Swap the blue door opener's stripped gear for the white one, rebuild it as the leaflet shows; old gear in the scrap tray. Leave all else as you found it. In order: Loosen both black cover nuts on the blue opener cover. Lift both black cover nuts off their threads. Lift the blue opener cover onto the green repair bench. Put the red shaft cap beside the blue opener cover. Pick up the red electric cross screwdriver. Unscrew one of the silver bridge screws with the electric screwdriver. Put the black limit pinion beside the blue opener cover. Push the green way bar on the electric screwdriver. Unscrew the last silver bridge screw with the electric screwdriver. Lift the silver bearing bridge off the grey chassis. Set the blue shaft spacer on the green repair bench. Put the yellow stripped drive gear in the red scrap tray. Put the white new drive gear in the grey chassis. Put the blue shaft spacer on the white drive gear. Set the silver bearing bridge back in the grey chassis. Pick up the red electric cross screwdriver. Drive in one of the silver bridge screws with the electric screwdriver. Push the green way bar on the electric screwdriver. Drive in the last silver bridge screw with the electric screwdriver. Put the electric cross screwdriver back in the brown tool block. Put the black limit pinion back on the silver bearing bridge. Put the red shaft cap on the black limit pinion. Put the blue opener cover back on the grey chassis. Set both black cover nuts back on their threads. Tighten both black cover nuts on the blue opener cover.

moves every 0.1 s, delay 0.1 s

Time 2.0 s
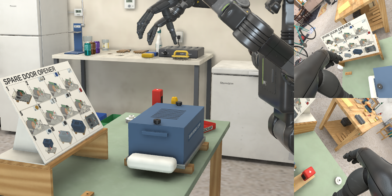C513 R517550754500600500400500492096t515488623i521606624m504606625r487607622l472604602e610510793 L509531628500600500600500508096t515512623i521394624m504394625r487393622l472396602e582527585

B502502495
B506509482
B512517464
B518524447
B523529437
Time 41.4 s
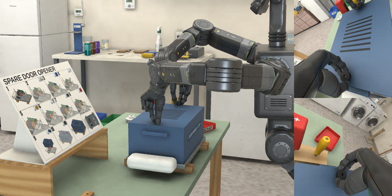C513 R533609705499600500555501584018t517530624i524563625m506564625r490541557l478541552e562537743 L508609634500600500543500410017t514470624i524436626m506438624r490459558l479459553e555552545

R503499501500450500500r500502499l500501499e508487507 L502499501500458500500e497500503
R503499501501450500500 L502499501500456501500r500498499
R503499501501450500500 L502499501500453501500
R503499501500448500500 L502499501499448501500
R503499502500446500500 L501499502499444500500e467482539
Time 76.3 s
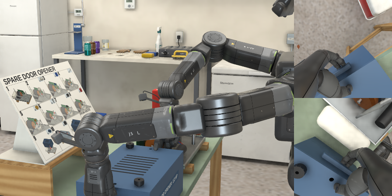C513 R508628595473557423519582554042t515519624i523576625m506576625r490543556l478542551e565547672 L472628520527557578519418554042t516480624i524423625m506424625r490457556l478458551e542565487

R502500501500500500500t502515498i500492499m500492498 L501498501500500500500t501486498i499508499m499507498
Rt499500500i500499500m500499500 Lt499500500i500501500m500501500
R502499501t500499500i500501500m500501500 Lt500501500i500499500m500499500
Rt500499500i500502500m500502500 Lt501501500i500498500m500498500
Rt500499500i500503500m500503500 Lt501502500i500498500m500498500
R502499502t500498500i500503500m500503500 L501498499t501502500i500498500m500498500
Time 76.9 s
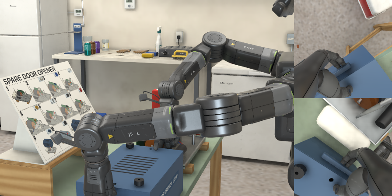C513 R509628596473557422519582554046t515516624i524578625m506577626r490543556l478542551e565547672 L471628521527557578519418553046t516482624i524421626m506421626r490457556l478458551e542565487

R504498508t500492500i500508500m500508500r500499504l500499503 L499497492t500509500i500493500m500493500r500502503l500500502
R507496516t500491500i500506500m500505500 L496495485t499507500i499493500r500501503l500501503
R508487521t500495500i500502500r500498507l501498506 L495487481i499497500m500496500r500502506l501503504
R508476520t500500499l500499504 L495477482t499495500i499503500m500504500r500502508l501502507
R506459514t500502500r500500503l500500503 L497460487t499488500i500510500m500511500
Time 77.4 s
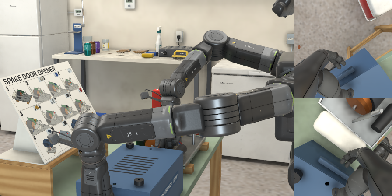C513 R511625601473557423519582554061t515508625i524585625m506584626r490541561l478540556e568544678 L469625515527557578519418554061t516490624i524414626m506415626r490459561l478461555e541565488

R504448510r500500502l500500502 L501449497t500488500i500511500m500512500r500500504
R503448520502500500500r500500502 L509453519t500496500i500512500m500507500
R502458536504500499500 L516467539499503500500t500498500i500506500m500506500e507486492
R501470552508500497500r500500502l501500501 L520480555496511502500t500502500i500501500m500501500e503487500
R500478559511500496500e516485513 L520488560492519504500t500493499i500503499m500505499r500500499l500500499
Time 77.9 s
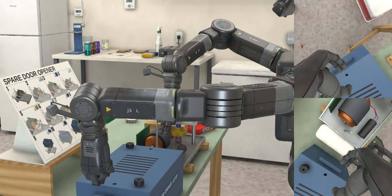C513 R512604613473561425519580557059t515510625i524584625m506584626r490541565l478539558e577533687 L472606521528558577520418554036t515480624i524428626m506428626r490460566l479461560e543557486

R500486561513500495500l501500501e513488509 L520493562490525505500t500499500i500502500m500501500r500500499l501500500
R500489560514500495500e511490507 L520494561491526506500t500495499i500504499m500504499
R500492560514499495500e509492506 L521494562492527506500t501486497i499508499m500507498r500500498l500500498
R500492561515499495500 L522494562492527507500t500500501i500499500m500499500r500500501l500500501
R501492561515500495500 L523494562493526508500t500504501r500500501l500500501
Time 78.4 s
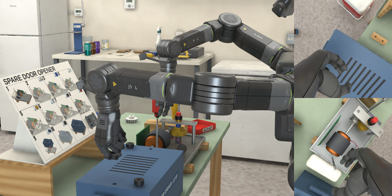C513 R511599642479577440524564573059t515510625i524584625m506584626r490541566l479539559e583528691 L482604550549571550550430551020t516470623i523434625m506434624r490460565l479461558e536552495

R501494561515500495500 L523494562494526509500
R501494561514500495500 L523494562495526510500
R500494560514500495500 L523494561495526510500e485486537
R500493561515500495500e501506505 L524495562496526511500
R500493561515500495500 L524494561497526511500
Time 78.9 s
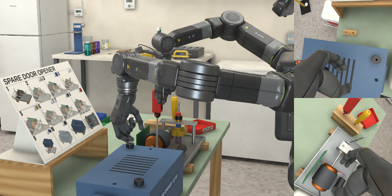C513 R511596673487590460529543586059t515510625i524584625m506584626r490541566l479539559e585528694 L492602578552583520578445530032t515477624i524429625m506429625r490460566l479461560e529547511

R501494561515500495500 L525495561498526511500
R500494560515500496500e497508503 L524494560499526511500
R500494560515500496500e497511504 L524495560500526511500
R500495559514500496500 L524495559501526511500
R501495560515500495500 L525495560502526511500e498492544
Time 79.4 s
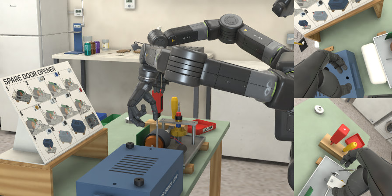C513 R510594703494598482531519593059t515510625i524584625m506584626r490541566l479539559e584533696 L503601607539592496592461493032t515477624i524429625m506429625r490460566l479461560e525543532

R500495559514500496500e492516502 L525496559503526511500
R500496558511500497500 L525497558505526510500
R500500557507500498500 L525499558506526510500
R501503548e493522504 L524501556506526510500
R501506536e495521504 L524502557507526510500
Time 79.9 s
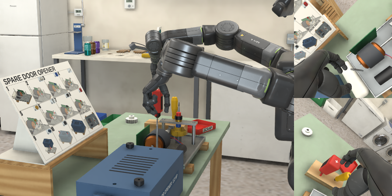C513 R510593730500600499532501595059t515510625i524584625m506584626r490541566l479539559e582538697 L512600633521597489586477455032t515477624i524429625m506429625r490460566l479461560e525541547

R501505519 L524504556508526508500
L524506555508526507500e505511533
L523508554508524507500e506515534
L522508554508521506500e509514536
Re498502499 L521509554506513503500e512522542
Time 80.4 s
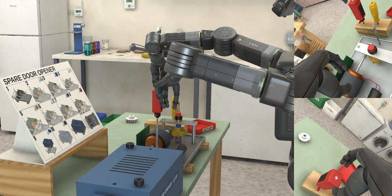C513 R510595740500600500532500595059t515510625i524584625m506584626r490541566l479539559e580544698 L524603664502600496558496419032t515477624i524429625m506429625r490460566l479461560e528547569

L520510553e516532547
L517512544e517535543
L512511531
L506508516
hold
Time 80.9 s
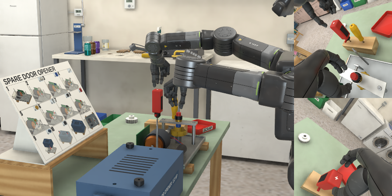C513 R510595740500600500532500595059t515510625i524584625m506584626r490541566l479539559e580544698 L531608685500600499551499414032t515477624i524429625m506429625r490460566l479461560e534558585

hold
hold
R501499499
hold
hold
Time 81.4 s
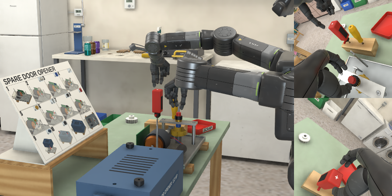C513 R510595740500600500532500595059t515510625i524584625m506584626r490541566l479539559e580544698 L531609687500600500551500414032t515477624i524429625m506429625r490460566l479461560e535559586

R500499497 L501499497
L500499497
hold
hold
hold
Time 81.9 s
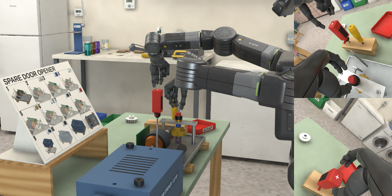C513 R510595739500600500532500595059t515510625i524584625m506584626r490541566l479539559e580544697 L531609686500600500551500414032t515477624i524429625m506429625r490460566l479461560e535559586

R503513499 L503508498
R504528498500501500500 L504517498
R504541499 L503520498
R502543499500501500500 L502515499t500497500i500502500m500503500e500514501
R501538499 L501508498t500491500i500508500m500508500e500511501
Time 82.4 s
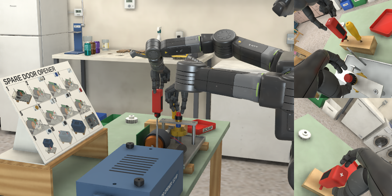C513 R511604739500600500532500595059t515510625i524584625m506584626r490541566l479539559e580547699 L532614686500600500551500414032t515477624i524429625m506429625r490460566l479461560e535562586

R501529498t500502500i500497500m500497500 Lt500488500i500512500m500512500
R501515498t500505500i500495500m500495500 Lt500492500i500509500m500508500
Ri500495500m500495500 L501498499t501492498i499503499m500503498r500500499l500500499
Rt500504500i500495500m500495500 Lt502481493i498506497m500506496r500500497l500500497
Rt500504500i500495500m500494500 Lt503470486i498512494m499512493l501500497
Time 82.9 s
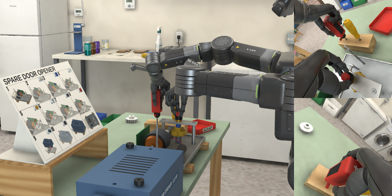C513 R511617739500600500533500594051t515513625i524579625m506580626r490541566l479539559e580553700 L532617686500600500551500414014t515468625i524439626m506439625r490460566l479461560e534564586

Rt500504500i500495500m500494500 Lt503469485i498513494m499513493r500500497
Rt500504500i500495500m500494500 Lt503469485i498515494m499515493r500500497l501499497
Rt500504500i500495500m500499500 Li498514495
Rt500504500i500495500 Lt503470486r500500497
Rt500507498i500497499m500495498 L499494499r500500497l500500498
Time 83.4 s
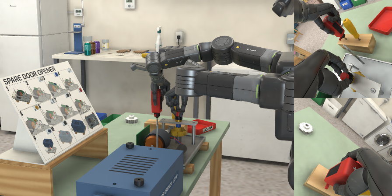C513 R511617739500600500533500594040t515518625i524573626m506573626r490541566l479539559e580553700 L532617686500600499551500414009t516465623i524441624m505440624r490460561l479460555e534565586

Rt501520495i499490497m500488496r500500497l500500498 L500491499
R501494498t503532490i498483495m500483494 L500486500r500499497l500500498
R501488498t504535489i498482495m499483494r500500497l501500497 L499482498
R501479499i498482495m499482494r500500497 L497479489500496500500
R501473499501501500500l501501498 L494477477500492500500r500499499l500499499
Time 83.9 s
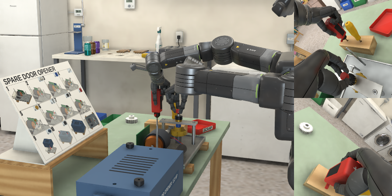C513 R511616739500600500533500594036t515520624i524572625m507572625r490541563l479539557e580553700 L532613686500600500551500414009t516465623i524441624m505440624r490459557l479460552e534563586

R502468498r500500497l500500498 L489478462501486500500
R501464497t503535488r500500497l500500498 L485483450500481500500e483484464
R501463498 L483488443500479500500t502471486r499499499l500499499e483485460
R501464499r500501497l500501498 L482490442499478500500e486487462
R502469499 L482491442499478500500e488491462
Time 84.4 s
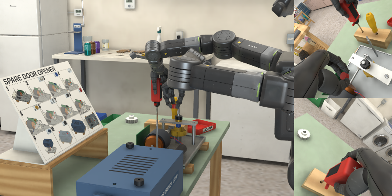C513 R511600739500600500534500594036t515520624i524571625m506571625r490541559l479540554e580545699 L526604666499600501573501431009t516465623i524441624m505440624r490458556l478458551e526555568

R501471499 L482491442499477500500e490491461
R501482498r500501498l500501498 L482492442500477500500e492493462
L482493441500477500500e494493462
L482496441499478500500e496494463
L482499442499478499500
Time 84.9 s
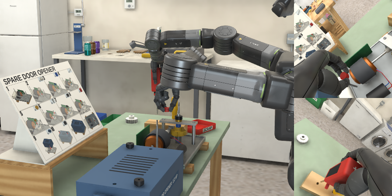C513 R511592739500600500533500594036t515520624i524571625m506571625r490542556l478541551e580543697 L518601641499600501592501460009t515464623i524441624m505440624r490458556l478458551e523552552

L482505442499478499500
L481508441499477499500
R501497498 L482510441499478500500e501506461
L482511441499477500500e503505462
L482512443499478500500e505504464
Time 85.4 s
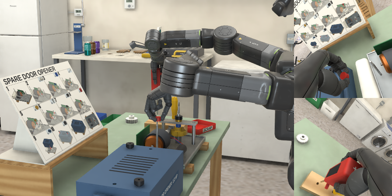C513 R511592739500600500534500594036t515520624i524571625m506571625r490542556l478542551e580543697 L508604610500600501600500499009t515464623i524441624m505440624r490458556l478458551e523553529

Re500503500 L482512444499478500500
L484516447500480500500
L486523452500482500500e507513469
L490523468500488500500e505510481
L496525484499494500500i496514494m501516492r500499500
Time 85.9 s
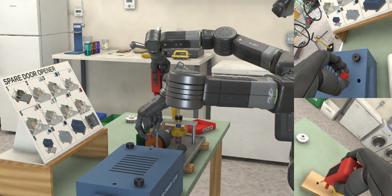C513 R511592739500600500534500594036t515520624i524571625m506571625r490542556l478542551e580543698 L500612585499600501595500532009t515464623i524441624m505440624r490458556l478458551e526558514

L500521495499498500500
L501513499t501478491i498511496m500512495
L501506500t500492498i500504499m499505499r500501500
Lt500499500i501500500m499500500
Lt500501500i500499500m499499500
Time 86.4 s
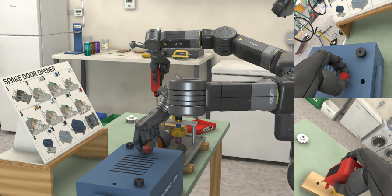C513 R511592739500600500534500594036t515520624i524571625m506571625r490542556l478542551e580543698 L499620583500600500594500535011t515466624i524440625m505439625r490458556l478458551e526561514

Lt501501499i500498500m499498499
Lt500501499i500498499m499498499
Lt500506500i500494500m500494500r500500501l500501501
Lt500509501i500491501m501492501r500501502
Lr500501506l501502505
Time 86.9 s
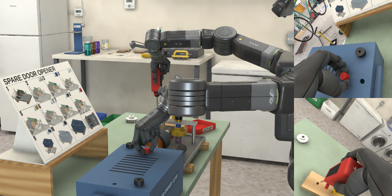C513 R511592739500600500534500594036t515520624i524571625m506571625r490542556l478542551e580543698 L499620583500600500594501535018t515469623i524437624m504436625r490458556l478458551e526561514

Li499497501m502497500r500501504l501501504
L501492500t500505500i499496500m501497500l501501506
L502478501500501500500t500507500i500494500m501494500r500500502
L505468512500505500500i500494500l500501504
L511468529500512500500r500500502l500500502e496482518
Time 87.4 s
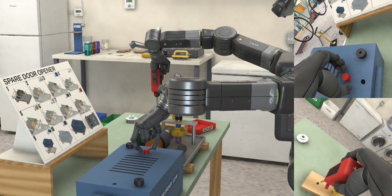C513 R511592739500600500534500594036t515520624i524571625m506571625r490542556l478542551e580543698 L500615584500600500594501535040t515481624i524426625m506426625r490459562l479461558e526559514

L516474545500518500500r500500502
L518481553500520500500r500500502
L519486555500521500500r500500502
L519487555500522500500e495492538
L520486555501522500500e497492537
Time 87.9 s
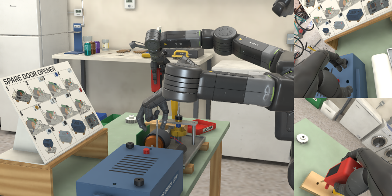C513 R511592739500600500534500594036t515520624i524571625m506571625r490542556l478542551e580543698 L507605607500600499600500505044t515483624i524424626m506423625r490459565l478461560e523553531

L520488554501522500500r500500501e499492537
L519491554501522500500
L519494556501523500500
L519498556501522500500
L520502556501522500500e505503541
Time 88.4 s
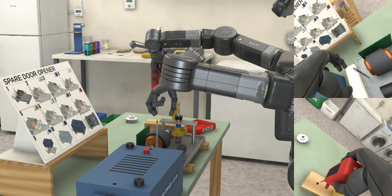C513 R511592739500600500534500594036t515520624i524571625m506571625r490542556l478542551e580543698 L515601631500600500596500472044t515483624i524424626m506423625r490459566l478461560e522551546

L519505555500522500500
L519506554501522500500
L519508554501522500500
L519508554501522500500
L518508554501522501500e515509541
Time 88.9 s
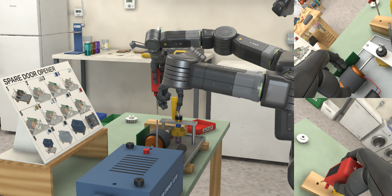C513 R511592739500600500534500594036t515520624i524571625m506571625r490542556l478542551e580543698 L524604662500600499577499436044t515483624i524423626m506423625r490459566l478461560e527555570

L518509553501521500500
L516508547501519500500
L513508537501515500500
L508506523502510501500
L504504510
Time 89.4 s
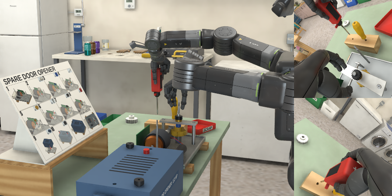C513 R511592740500600500534500594036t515520624i524571625m506571625r490542556l478542551e580543698 L532608685500600499553499415044t515483624i524423626m506423625r490459566l478461560e534560586

L501500501501501500500
hold
hold
L501509498
L501519497
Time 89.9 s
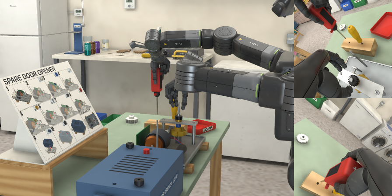C513 R511592739500600500533500594036t515520624i524571625m506571625r490542556l478542551e580543698 L532609686500600500551500414044t515483624i524423626m506423625r490459566l478461560e534561586

L501524497
L500519498
L500515498e501506502
L501511498t500497500i500503500m500503500
L501506498t500492500i500509500m500509500
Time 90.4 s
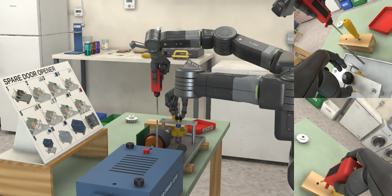C513 R511592739500600500534500594036t515520624i524571625m506571625r490542556l478542551e580543698 L532619686500600500551500414044t515483624i524424626m506423625r490459566l478461560e534566586

Lt500488500i500512500m500512500
Lt500489500i500511500m500511500
Lt500495501m500506500
Lt500498499i499503499m500502499
Lt501489497i499506498m500505497r500500498l501500498
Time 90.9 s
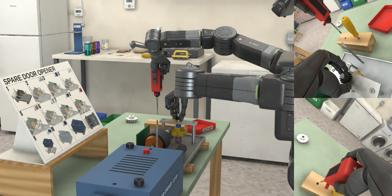C513 R511592739500600500534500594036t515520624i524571625m506571625r490542556l478542551e580543698 L532620686500600500551500414026t515475625i524434626m507434626r490459566l478461560e534566586

Lt502480493i498510496m499509495r500500497
L501498498t502479494m499510496l501500497
L501492498t502479493i498512496m499511496r500500497
L501485498r500500497l501500498
L500474496m500511496l500500498
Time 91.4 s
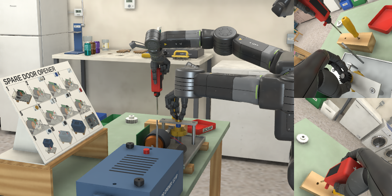C513 R511592739500600500534500594036t515520624i524571625m506571625r490542556l478542551e580543698 L532618686500600500551500414023t516473624i524434625m505435625r490460562l479461556e534565586

L497467491500497500500t501480494r500500497l500500498
L489467476500491500500
L480474460500485500500i499513497r500499497l500499498e485482471
L474482450500481500500e483483464
L472486446500480500500
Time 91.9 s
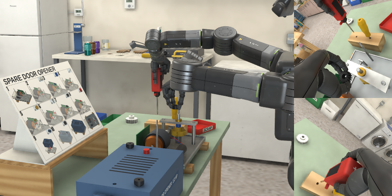C513 R511592739500600500534500594036t515520624i524571625m506571625r490542556l478542551e580543698 L525606673500600500565501424023t515473624i525435626m506435625r490459558l479460553e529557575

L473489446500479500500r500499498l500499498
L473490446500479500500
L473492447499479500500e491491463
L472492446499479500500r499499499e493490463
L472494445499479500500
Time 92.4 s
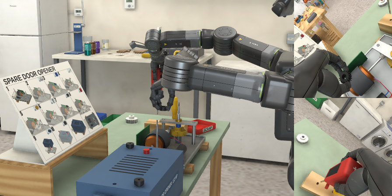C513 R511592739500600500534500594036t515520624i524571625m506571625r490542556l478542551e580543698 L513602650499600501585501448023t515473624i525435626m506435625r490458556l478459551e524554560

L473497445500479499500
L472500445500479500500
L472503446499479500500e498502465
L472506446499479500500e500501467
L473508446499479500500e501503466
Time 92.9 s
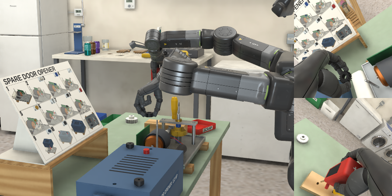C513 R511592739500600500534500594036t515520624i524571625m506571625r490542556l478542551e580544698 L499603622500600500599500484023t515473624i525435626m506435625r490458556l478459551e522553538

L473507447500479500500e502505468
R502498496500498500500 L473511446500479500500e503507468
R503492485500489501500 L472510446500479500500e504507469
R504485470500478501500 L473511447500480500500e505505472
R507481456499467501500 L476515451499481500500e504509478
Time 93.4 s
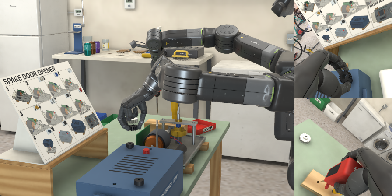C513 R511591736500600500525500597036t515520624i524571625m506571625r490542556l478542551e583541699 L486607599500600501599500515023t515473624i525435626m506435625r490458556l478459551e523555525

R508477447499461500500 L479518456499483500500e504512480
R508476443498458500500 L486523470499489500500e502514488
R507476441498456500500 L493525485500494500500e500513496
R507477441498455500500 L498521496e499509501
R507479444499457500500 L500514499t501483495i498510497m500508497
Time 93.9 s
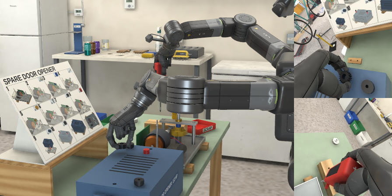C513 R515580708500600499453501588036t515520624i524571625m506571625r490542556l478542551e603530710 L479618583500600500594500535023t515473624i525435626m506435625r490458556l478459551e525561516

R506488452499464500500 L501506500t500493499i499504499m500503499
R505500463499472500500 Lt500501500i500499500m500499500
R503505479498484500500 Lt500501500
R501503491499493500500 Lt500501500i500498500m500498500
Lt500501500i500497500m500498500
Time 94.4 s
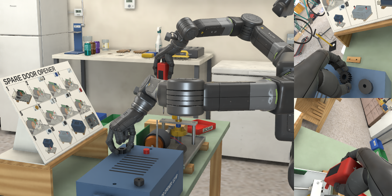C513 R517579693500600498422502563036t515520624i524571625m506571625r490542556l478542551e608531713 L479620584500600500594500535027t515476624i525434626m506433625r490458556l478459551e525562517

Lt500504500i500493500m500494500r500500501l500500501
R501497500499500500500 Lt500509500i499488500m500491500r500500503
Lt500506500i499488499r500501504l501502505
Li499494499r500502507l500501503
R501498499 Li499500500l501503504
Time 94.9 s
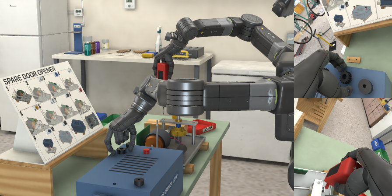C513 R517579693501600497422502563036t515520624i524571625m506571625r490542556l478542551e608531713 L479620584500600500594500535045t515483624i524421625m506424625r490458559l478460554e525562517

L501493500t500504500i500499500m500496500r500500503l501502503
L501480501501501501500t500509500i500493500m500491500r500500502l501501503
L504470509503503502500t500514500i500487500m500486500r500500502
L510468524509508503500t500516500i500485500m500484500
L515474538514512503500r500500501l500499501e500494502
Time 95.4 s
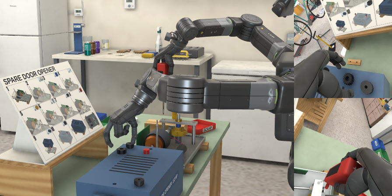C513 R517579693501600497422502563036t515520624i524571625m506571625r490542556l478542551e608531713 L480612588498600505595501531072t515496625i523409625m506409626r490460565l479461558e525559516

L518480547517515504500e499499504
L518485550518516504500e498504506
L518489551519517503500e498507505
L517489551519517501500
L518489551520517500500
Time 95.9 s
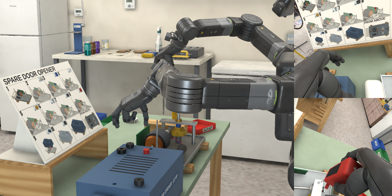C513 R517579693501600497422502563036t515520624i524571625m506571625r490542556l478542551e608531713 L488604613498594534600500505083t515503624i524404625m506404626r490460566l478461559e524560519

L517489550519517499500
L517489551520517499500
L516489551519517498500e496514516
L516490551519516496500e496514519
L516490552519516495500e496514524
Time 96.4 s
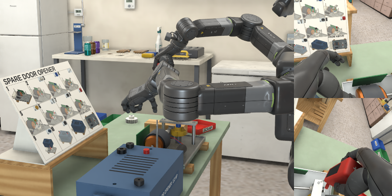C513 R517579693501600497422502563036t515520624i524571625m506571625r490542556l478542551e608531713 L496599639514579560597500477083t515503624i524404625m506404626r490460566l478461559e522567526

L515490552519516494500e497516527
L515490551518516493500
L515490552518517492500
L515490552518516492500
L514491552517516491500
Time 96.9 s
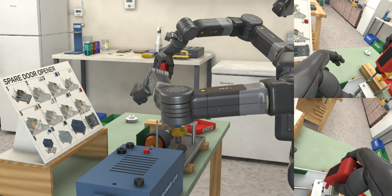C513 R517579693501600497422502563036t515520624i524571625m506571625r490542556l478542551e608531713 L504593665541556572587500451083t515503624i524404625m506404626r490460566l478461559e521575541

L513492547515514491500
L510493538512511492500
L507495525508508494500
L504496512
hold
